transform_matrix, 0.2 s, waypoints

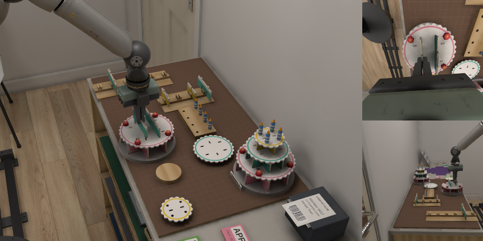R 577 -108 123, 0 0 -100, 100 8 0, 3. Base. Camera 268 -1200 1004, 30 73 -62, 93 -37 1
matrix: -0.076 0.997 -0.004 0.577 0.997 0.076 0.001 -0.108 0.001 -0.003 -1.000 0.123; gripper: 0.003
base: 0.000 0.000 0.000

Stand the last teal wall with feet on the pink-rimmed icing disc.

matrix: -0.076 0.997 -0.003 0.577 0.997 0.076 0.001 -0.108 0.001 -0.003 -1.000 0.122; gripper: 0.000
